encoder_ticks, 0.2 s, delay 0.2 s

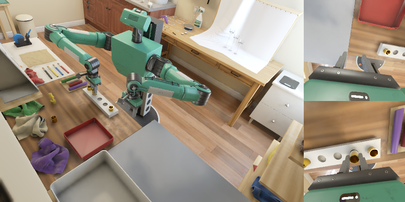R joints 107 26 -100 121 -78 81 -77, 431 -44 866, 0 -1 -100, -18 -98 1, 29. L joints 114 63 -95 113 106 -100 40, 503 333 972, 1 0 -100, -17 -99 0, 48. Torso joints 468. Base. Camera 1085 755 1727, -66 -34 -67, -57 81 14
3270,2347,908,3423,1164,2964,1166,29,3349,2769,962,3328,3255,906,2508,48,468,0,0,2048

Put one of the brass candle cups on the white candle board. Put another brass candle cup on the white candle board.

3264,2345,904,3424,1156,2961,1168,23,3349,2769,962,3328,3255,906,2508,48,468,0,0,2048
